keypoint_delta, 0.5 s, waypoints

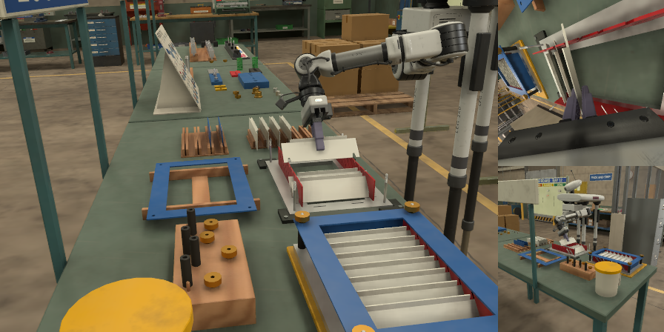R 169 391 1150, 8 82 -57, -10 58 81, 6. Base. Camera 488, -1 36 93, 100 3 0

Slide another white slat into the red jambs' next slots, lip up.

R502519481500504505501497495 B500500500
